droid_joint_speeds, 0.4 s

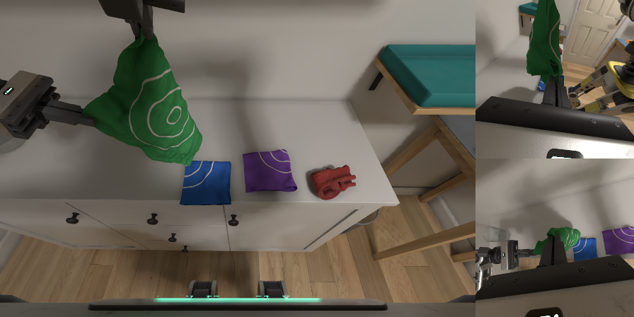R joints 121 3 -87 98 84 -78 97, 411 129 1175, 56 27 -78, 13 -96 -23, 2. L joints 19 74 -19 96 144 -79 -85, 386 276 1034, 2 -94 -35, -100 -1 -3, 2. Torso joints 423. Base. Head 0 54. Camera 113 0 1286, 58 0 -81, 0 -100 0

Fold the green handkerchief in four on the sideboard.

[-0.14, 0.05, 0.08, 0.10, -0.04, 0.13, 0.61, 1.00, -0.12, 0.33, 0.12, 0.03, 0.03, -0.04, -0.12, 1.00, 0.000, 0.000, 0.000, 0.000, 0.00, 0.00]
